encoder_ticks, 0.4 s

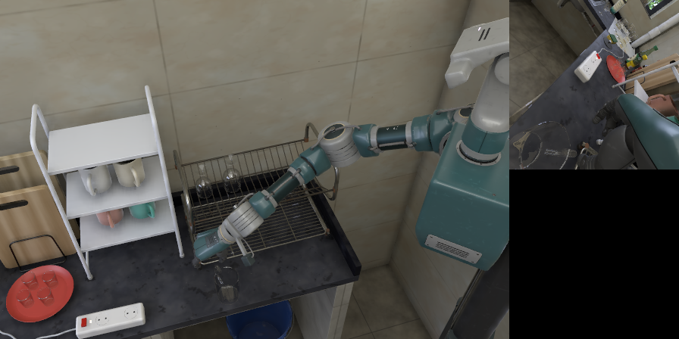R joints 64 0 -98 60 36 -43 35, 606 169 132, 17 -17 -97, 71 71 0, 33, tips 15 14 125, 15 80 125, 6 43 74, -10 40 66, -21 39 60. Torso joints 891. Camera 92 791 1275, 36 -62 -70, -87 -49 -2
2772,2051,934,2733,2453,1554,2451,33,15,14,125,15,80,125,6,43,74,-10,40,66,-21,39,60,891

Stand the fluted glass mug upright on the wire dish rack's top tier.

2773,2060,915,2739,2448,1566,2470,26,15,19,125,15,75,125,6,43,75,-10,41,66,-21,39,59,890
